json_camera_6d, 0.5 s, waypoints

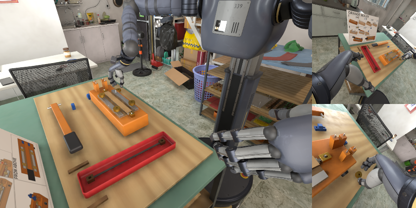R -204 -105 890, 3 84 54, -86 -26 44, 32, tips 15 23 125, 24 70 126, 7 70 125, -10 40 66, -21 39 60. L 153 37 278, -17 5 98, 92 -36 18, 96, tips 15 12 123, 21 -106 124, 4 -106 125, -13 -107 122, -28 -104 102. Base. Camera 441, -3 -84 -54
{"right": {"position": [-0.204, -0.105, 0.890], "rotation": [-0.507, 0.478, -0.717, -0.862, -0.256, 0.438], "gripper": 0.032, "thumb": [0.015, 0.023, 0.125], "index": [0.024, 0.070, 0.126], "middle": [0.007, 0.070, 0.125], "ring": [-0.010, 0.040, 0.066], "little": [-0.021, 0.039, 0.060]}, "left": {"position": [0.153, 0.037, 0.278], "rotation": [-0.365, -0.931, -0.017, 0.915, -0.362, 0.177], "gripper": 0.096, "thumb": [0.015, 0.012, 0.123], "index": [0.021, -0.106, 0.124], "middle": [0.004, -0.106, 0.125], "ring": [-0.013, -0.107, 0.122], "little": [-0.028, -0.104, 0.102]}, "base": [0.000, 0.000, 0.000]}

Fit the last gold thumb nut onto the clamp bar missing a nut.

{"right": {"position": [-0.204, -0.081, 0.905], "rotation": [-0.507, 0.478, -0.717, -0.861, -0.257, 0.439], "gripper": 0.031, "thumb": [0.015, 0.024, 0.124], "index": [0.024, 0.070, 0.126], "middle": [0.007, 0.070, 0.125], "ring": [-0.010, 0.040, 0.066], "little": [-0.021, 0.039, 0.060]}, "left": {"position": [0.153, 0.037, 0.278], "rotation": [-0.365, -0.931, -0.017, 0.915, -0.362, 0.177], "gripper": 0.096, "thumb": [0.015, 0.012, 0.123], "index": [0.021, -0.106, 0.124], "middle": [0.004, -0.106, 0.125], "ring": [-0.013, -0.107, 0.122], "little": [-0.028, -0.104, 0.102]}, "base": [0.000, 0.000, 0.000]}
